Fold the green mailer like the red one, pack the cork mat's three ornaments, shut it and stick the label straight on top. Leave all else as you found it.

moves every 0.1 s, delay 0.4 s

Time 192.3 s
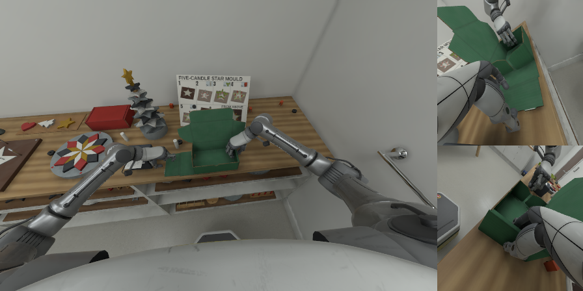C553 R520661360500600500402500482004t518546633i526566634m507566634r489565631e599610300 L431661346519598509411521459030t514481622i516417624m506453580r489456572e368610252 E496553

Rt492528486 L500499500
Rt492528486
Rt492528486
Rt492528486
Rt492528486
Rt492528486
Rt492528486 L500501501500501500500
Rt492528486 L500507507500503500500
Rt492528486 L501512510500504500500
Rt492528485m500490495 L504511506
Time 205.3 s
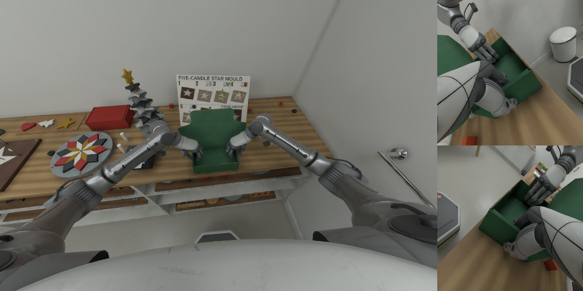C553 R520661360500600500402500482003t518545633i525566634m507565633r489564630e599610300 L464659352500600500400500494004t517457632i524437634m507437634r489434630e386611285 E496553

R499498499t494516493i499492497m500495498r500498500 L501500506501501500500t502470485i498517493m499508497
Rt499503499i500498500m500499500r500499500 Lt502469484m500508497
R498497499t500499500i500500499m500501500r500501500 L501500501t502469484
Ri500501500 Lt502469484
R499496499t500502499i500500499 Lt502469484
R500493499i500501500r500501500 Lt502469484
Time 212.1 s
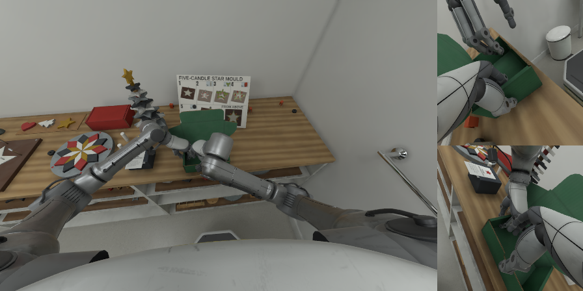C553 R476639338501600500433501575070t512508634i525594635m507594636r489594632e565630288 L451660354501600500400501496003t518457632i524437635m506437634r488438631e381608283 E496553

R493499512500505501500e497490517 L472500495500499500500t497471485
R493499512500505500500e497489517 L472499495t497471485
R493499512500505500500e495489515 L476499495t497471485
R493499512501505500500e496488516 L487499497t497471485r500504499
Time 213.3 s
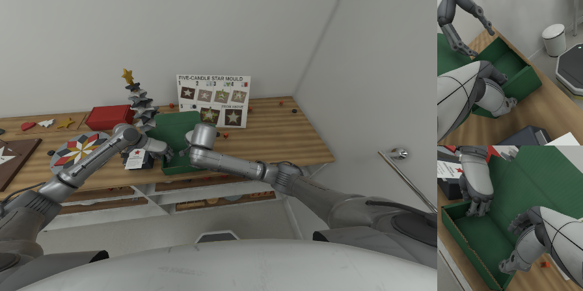C553 R468639351500600500449500586070t512508634i525594636m507594635r489594632e560619305 L427660350500600500400500494003t518457632i524436635m506437634r489439631e368601273 E496553

Lt496471485r500505498
R502500499 Lt496471485
Lt496471485
Lt496471485
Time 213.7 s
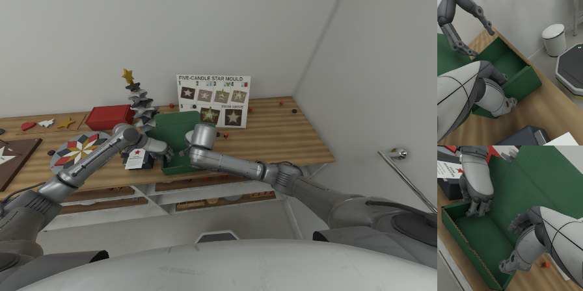C553 R468639351500600500449500586070t512508634i525594636m507594635r489594632e560619305 L427660351500600500400500494003t518457632i524437635m506437634r489439631e368601273 E496553

Lt496471485
R502499500 L502499500t496471485
R503499500 L503499500t496471485 B499502500
R505499501 L505499501t495471485 B499504500
R506499501 L505499501t495471485 B498505500
R506499502 L506499502501499500500t495471485 B497506500
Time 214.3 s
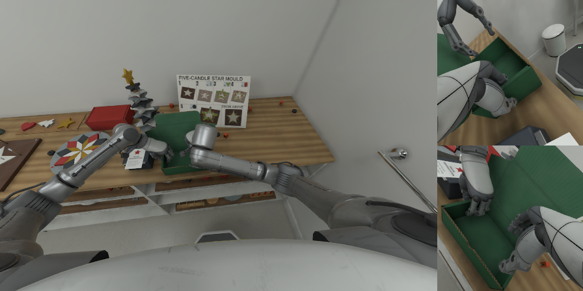C553 R468639351500600500449500586070t512508634i525594636m507594635r489594632e560619305 L427660351500600500400500494003t518457632i524437635m506438634r489439631e368601273 E496553

R508499503 L508499502t495471485 B497508500
R510499503 L510498503t495471485 B496509500
R511499504 L511499505500500500500t495471485m499510495 B496510500
R512499505 L512499505t495471485 B495511499
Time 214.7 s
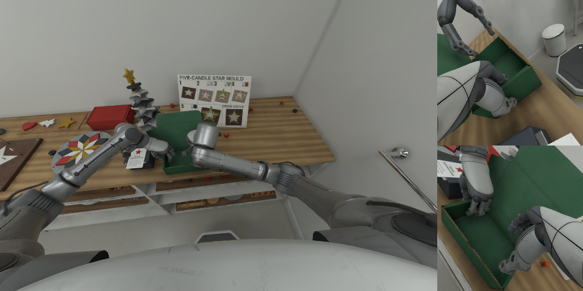C553 R470639352500600500449500586070t512508634i525594636m507594635r489594632e562619305 L429660351500600500400500494003t518457632i524437635m506438634r489439631e369602274 E496553

R513499505 L513498505t495471485 B495512499
R513500505 L513499505t495471485 B495513500
R514499505 L514499505t495471485 B494514500
R515499507 L515499506t494471485 B494515500
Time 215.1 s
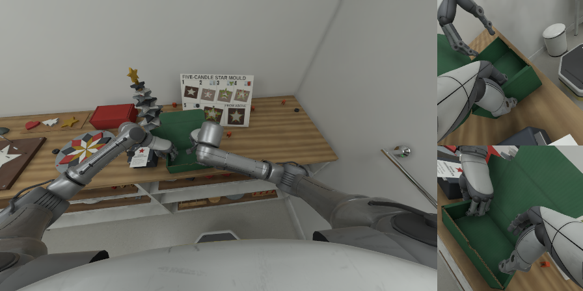C553 R474639354500600500449500586070t512508634i525594636m507594635r489594632e565619305 L433660353500600500400500494003t518457632i524437635m506438634r489439631e371603276 E496553

R515499506 L515498506t494471485 B494515500
R516499506 L515499506t494471485 B494515500
R516500507 L516499506t494471485 B493515499
R516499507 L516499507t494471485 B493516499
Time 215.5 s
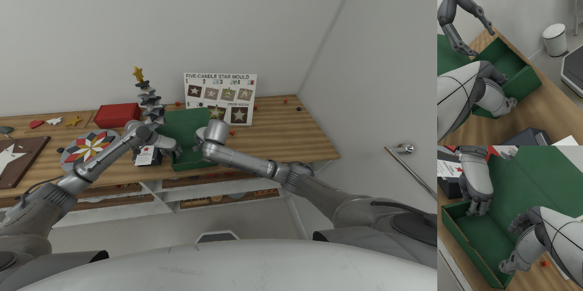C553 R479639357500600500449500586070t512508634i525594636m507594635r489594632e570619305 L438660356500600500400500494003t518457632i524437635m506438634r489439631e375604279 E496553

R516499506 L516499506t494471485 B494516500
R515499506 L515499506t494471486 B494515500
R514499506 L514499506t494471486 B494514500
R514499506 L514498506t493471485 B494514500
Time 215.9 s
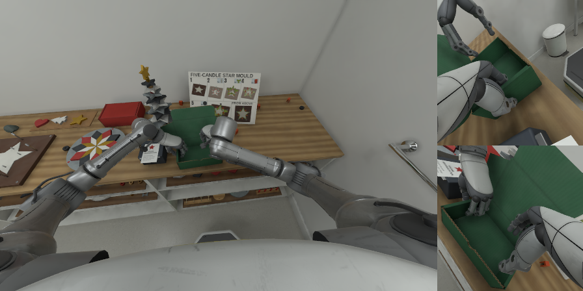C553 R485639360500600500449500586070t512508634i525594636m507594635r489594632e575618305 L444660359500600500400500494003t518457632i524437635m506438634r489439631e379605283 E496553

R514499505e512494502 L514498505t493471485 B495514500
R513499505 L513499505t493471485 B495513499
R511499505 L511499505t493471485 B495511499
R511499504 L510499504t493471486 B496510500
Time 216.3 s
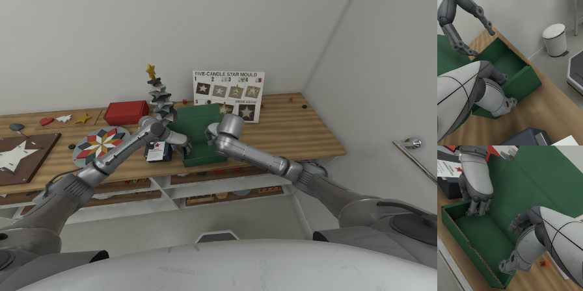C553 R491639363500600500449500586070t512508634i525594636m507594635r489594632e580617304 L450660362500600500400500494003t518457632i524437635m506438634r489439631e383606287 E496553

R510499503 L510499503t493471486 B496509500
R508499503 L508499503t493471486 B497508500
R507500502 L507499502t493471485 B497507500
R506499501 L505499501t493471485 B498505500
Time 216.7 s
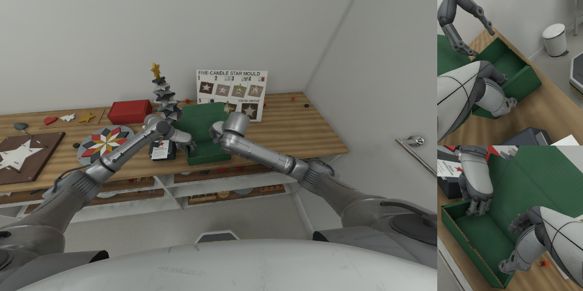C553 R496639365500600500449500586070t512508634i525594636m507594635r489594632e584615304 L455660365500600500400500494003t518457632i524437635m506438634r489439631e387606291 E496553

R504499501 L504499501t492471485 B498504500
Lt492472486
Lt492472486
Lt492472486
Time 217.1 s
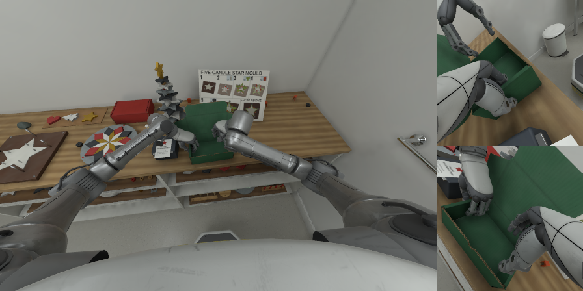C553 R499639367500600500449500586070t512508634i525594636m507594635r489594632e586614304 L458660366500600500400500494003t517457632i524437635m506438634r489440631e389606292 E496553

L501499499t492472486
Lt492472486
Lt492471486
Lt492472486
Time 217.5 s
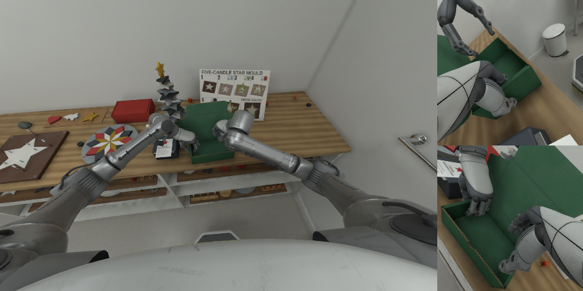C553 R500639367500600500449500586070t512508634i525594636m507594635r489594632e587614304 L459660366500600500400500494003t517457632i524437635m506438634r489440631e389606293 E496553

Lt492472486
Lt492472486
Lt492472486
Lt492472486
R500504499 L500499499500501500500t492472486
R501519500 L501499498500503500500t492472486
R501533501500499500500 L501498497500505500500t491475488i498516493m501509495r500503499
R501539500 Lt491479490i499514494m501507496
R500538499 Lt494487495i499509497m500505498r500501499
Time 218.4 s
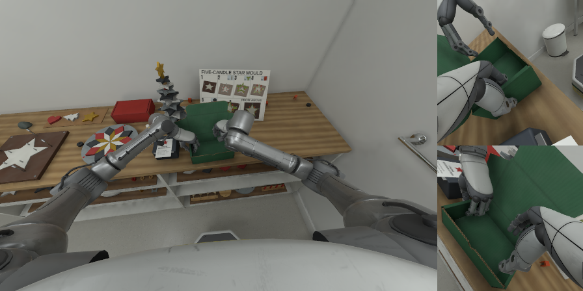C553 R500639367500600500449500586070t512508634i525594635m507594635r489594632e587614303 L459660366500600500400500494003t517457632i524437635m506438634r489440631e389606293 E496553

R501534499 L500498499t498496499i500502500m499501500r500501500
R501529499 L500497499t500499500i499499500m499499500r500499500
R500523498 L500497499t500500499i500499500
R500515498 L501496499t500498499
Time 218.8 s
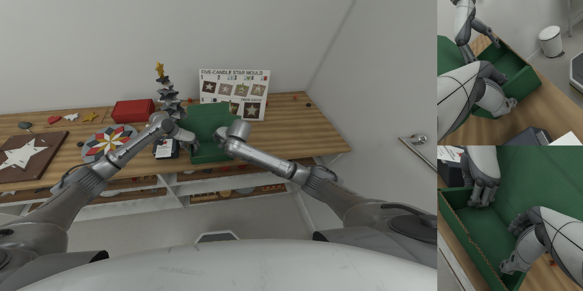C553 R500653368500600499448501585070t512508634i525594636m507594635r489594632e586617299 L459660366501600500400501498004t517458632i525437635m507438633r489440631e389606294 E496553

R501509498 L501493499t500499500
L501488500t500501500i500497500m499497500r500497500
L501478501500498500500t499507500i500493500m500492501r500491500
L501470502500497500500t499505500i500497500m500496501r500494500
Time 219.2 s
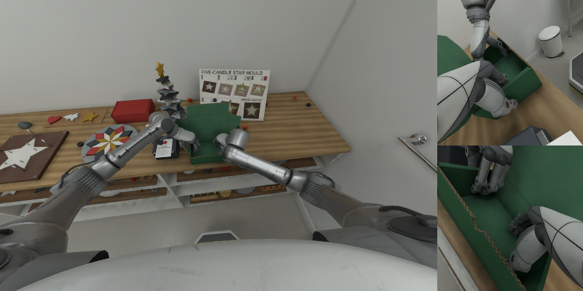C553 R500664368500600500448500586069t512508634i524593635m506593635r489594632e585621295 L459659366500600500400500498008t517460633i524435635m506437634r489439631e389606294 E496553

Rt500501500m501502501 L501466502500496500500t499508501i500496500m501495501r500493500
Ri501501500 L500469502500495501500t499505501m501496501
L497479499499490501500t499507501i500494500m500493501r500493500
Rm501503501 L494489496498485502500t500503500i500498500m500497500r500498500
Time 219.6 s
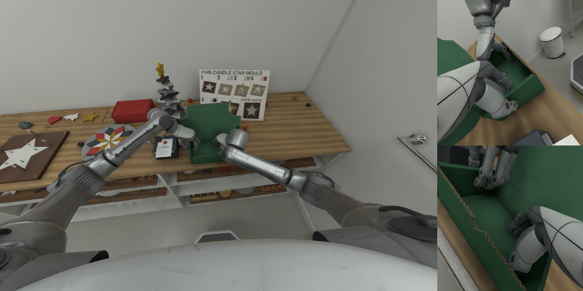C553 R500664369500600500448500585069t512508634i524593635m506592635r489594632e584621296 L459652367500600500400500497017t516464633i525430635m506432634r489433631e388604295 E496553

L493493495498483502500t499505500i500496500m500495500r500496500
Rt500502500 L493493495499483502500t500502500i500499500m500498500r500499500
L493493495499484502500t499505500i500495500m500495500r500495500
Rm500504501 L493494495499484502500t500502500i500497500m500498500r500497500
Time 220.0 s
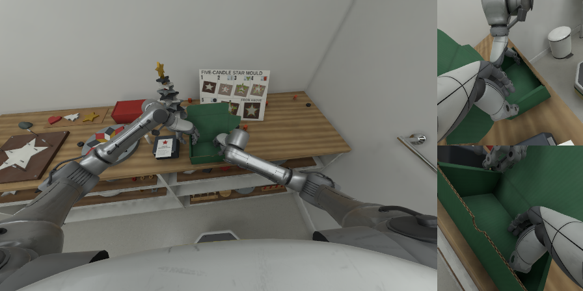C553 R500664369500600501448499586069t512507634i525593635m506593635r489594632e584621296 L458641367499600499401499485029t515471634i525426635m506426635r489426631e385601296 E496553

Ri500502500 L493494495499483502500t499505500i500495500m500495500r500495500
L493494495499483502500t500502500i500498500m500498500r500498500
L494493495498484502500t499505500i500495500m500495500r500495500
L494493495498484502500t500502500i500498500m500498500r500498500
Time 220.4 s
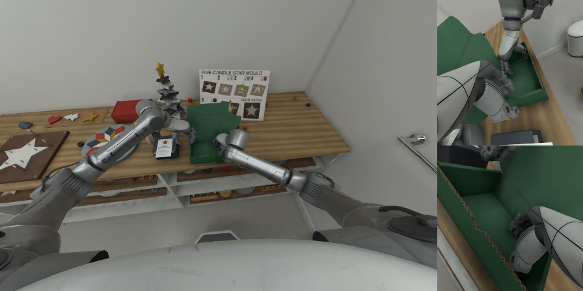C553 R500664369500600501448499586069t512508634i525593635m507593635r489594632e584621296 L455639365496600497408495461037t514475634i525423635m506422635r489423631e382602291 E496553

Rm501504502 L493493495499483502500t499505500i500495500m500495500r500495500
L492493495499483502500t500502500i500498500m500498500r500498500
Rt500502500m501505502 L491493495499484502500t499505500i500495500m500495500r500495500
L489494496498484503500t500502500i500498500m500498500r500498500
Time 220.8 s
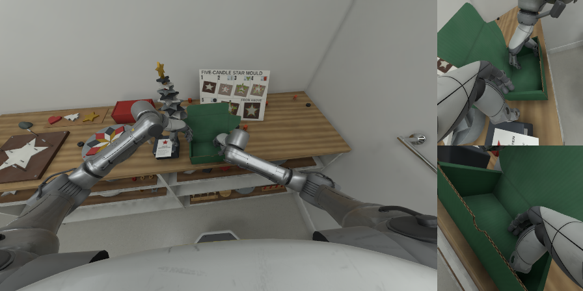C553 R500664369500600501448499586069t512508634i525594635m506593635r489594632e584621296 L452636363495600494421492440046t514479634i525418635m506417635r489418631e380604287 E496553

Ri500499500 L484494496498484503500t499505500i500496500m500495500r500495500
Rt500503501 L477494496499486502500t499507500i500494500m500493500r500493500
Rm501506502 L465496496499491501500t499507500i500494500m500494500
L461499498499496501500m500498500
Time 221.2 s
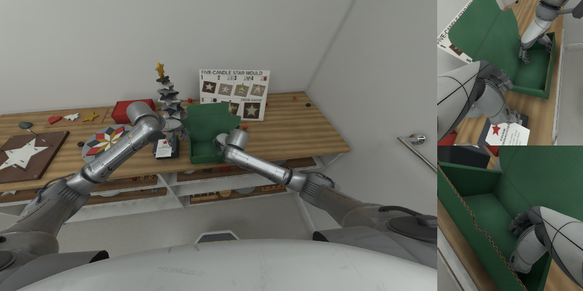C553 R500664369500600501448499586070t512508634i525595635m506593635r489594632e584621296 L448633360494599491438489422054t513484634i525413635m506413635r489414631e380607284 E496553

L476500500
hold
L500499500
Rm501507502 L501499500
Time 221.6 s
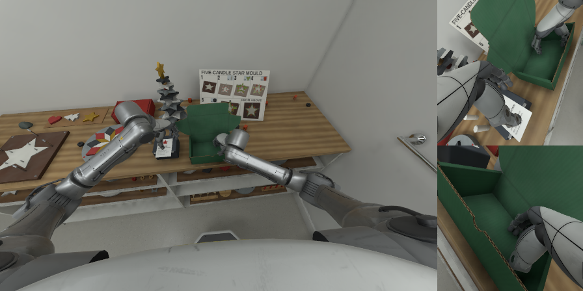C553 R500664369500600501448499586069t512508634i525594635m506593635r489594632e584621296 L436631359494599488453486413068t512491634i525407635m506406635r489407631e376606280 E496553

L500500505
L498502521
L496504535
L495505542
